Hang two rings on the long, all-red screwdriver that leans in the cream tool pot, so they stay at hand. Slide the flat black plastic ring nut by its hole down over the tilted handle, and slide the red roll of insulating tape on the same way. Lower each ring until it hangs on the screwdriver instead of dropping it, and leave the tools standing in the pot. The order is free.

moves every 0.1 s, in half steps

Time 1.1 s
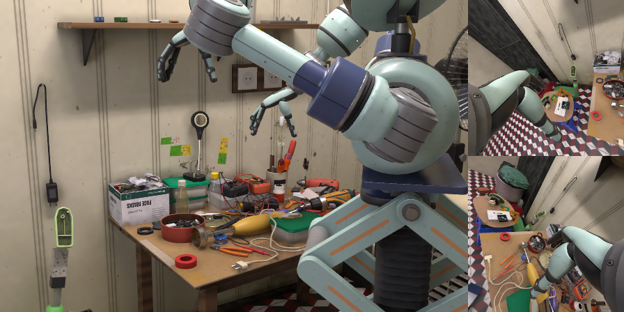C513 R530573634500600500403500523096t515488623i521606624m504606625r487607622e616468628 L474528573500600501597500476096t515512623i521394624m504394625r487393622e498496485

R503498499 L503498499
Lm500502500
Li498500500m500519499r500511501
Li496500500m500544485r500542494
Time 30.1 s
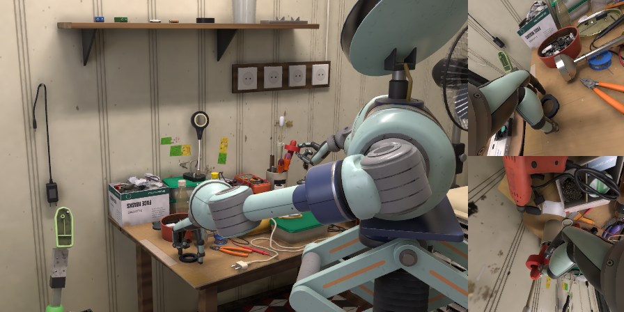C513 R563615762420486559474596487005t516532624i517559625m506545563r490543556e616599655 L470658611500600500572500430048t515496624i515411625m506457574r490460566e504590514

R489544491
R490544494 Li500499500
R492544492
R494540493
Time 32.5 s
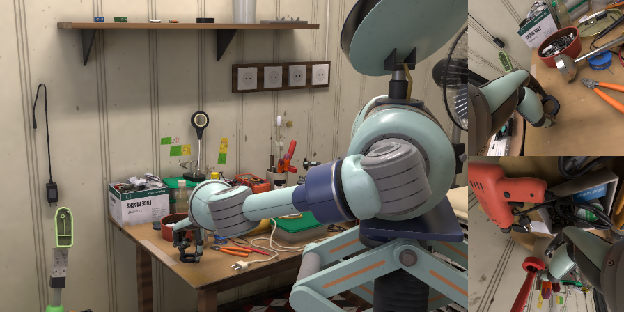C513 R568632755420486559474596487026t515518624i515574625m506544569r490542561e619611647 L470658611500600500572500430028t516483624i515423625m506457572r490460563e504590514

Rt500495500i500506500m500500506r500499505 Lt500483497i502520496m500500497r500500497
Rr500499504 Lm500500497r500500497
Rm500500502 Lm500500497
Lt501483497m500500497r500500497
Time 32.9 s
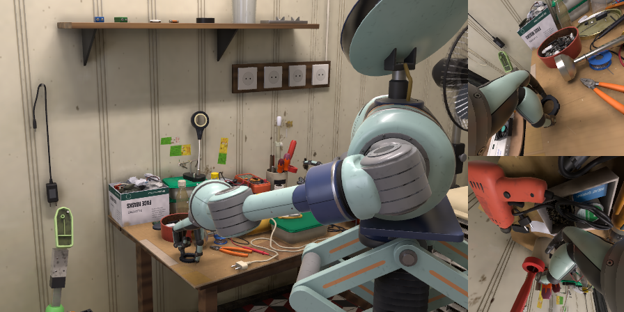C513 R568632755420486559474596487031t515515624i515578626m506544574r490540566e619611647 L470658611500600500572500430028t515483624i515423625m506457568r490460560e504590514

R500498500
Lm500500497r500499497
hold
hold
R503488499503496499500 L506494496m500499498r500499499
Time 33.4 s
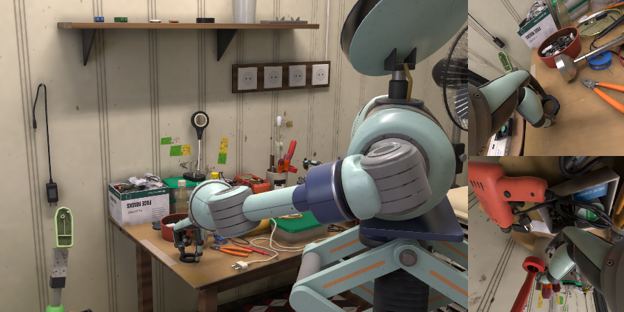C513 R568632755420486559474596487031t515515624i515578626m506543574r490540566e619611647 L470658611500600500572500430028t515483624i515423625m506457565r490459557e504590514

R505474498505492498500 L506486496
R510452498506486496500 L503466497500498500500
R512434496509478495500 L502446496503496499500
R515414495511470494500 L500424496503494497500
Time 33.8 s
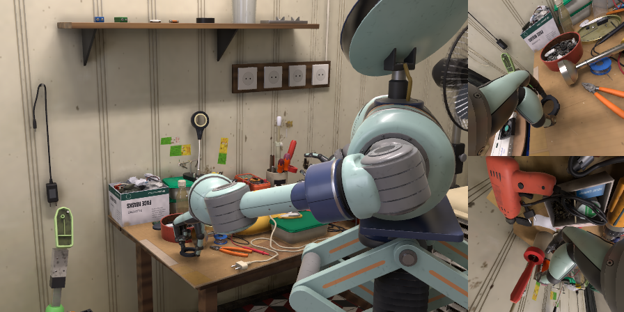C513 R569623754414486550478597489031t515515624i515578626m506543574r490540566e621606650 L470652611500600501573500431029t515483624i515423625m506456563r490458556e502587513

R516406494511466494500 L500410494502492494500
R509408489511468494500 L502398494504492495500
R498420478509470493500e503444523 L500394494504490495500
R481440457509472493500 L499392493505490493500
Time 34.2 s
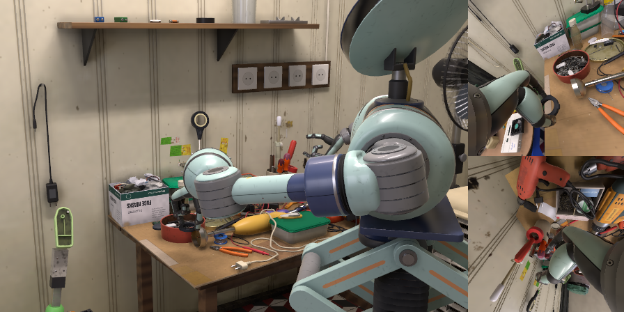C513 R570604750404488527485599492031t515515624i515578626m506543574r490540566e623593656 L470631610504600504577500436029t515483624i515423625m506456563r490458556e497577509

R465460442507474494500 L498394490505490493500e487442495
R454478429504478495500 L496396490505490493500e489434495
R445484419503478497500 L496394488505490493500e492430494
R440490415503478497500e499524491 L496398488505490493500e496440494
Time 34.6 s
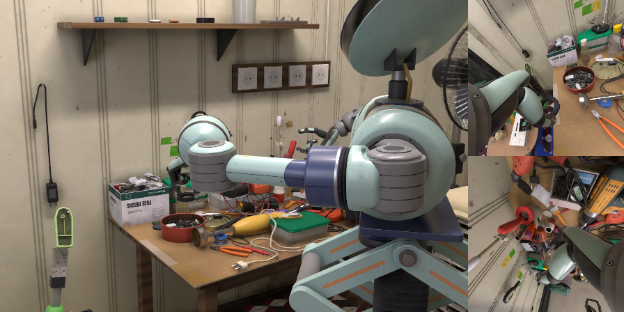C513 R560599735401492510491599495031t515515624i515578626m506543574r490540566e626598652 L468609608508599509582499442029t515483624i515423625m506456563r490458556e494562507

R438490414503478497500e499530482 L495402487504490495500e500440496
R438490414503480497500 L498424490504492495500e503446497
R440492415502480496500 L499444491
R438488414503480497500 L500462496501498498500
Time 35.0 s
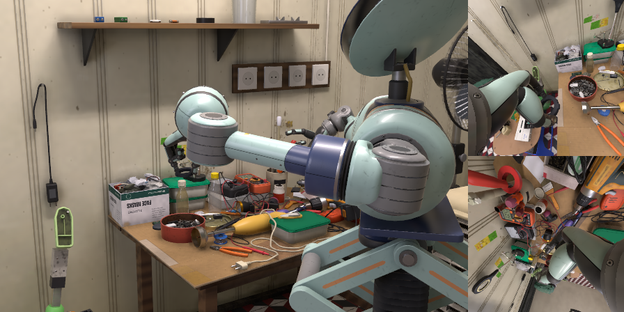C513 R547597716400495495495600496031t515515624i515578626m506543574r490540566e627605648 L467592607511599512585498447029t515483624i515423625m506456563r490458556e494549505

R439490412503480497500 L500482496
R438490414503478497500
R440488415502478496500
R440488415502480494500
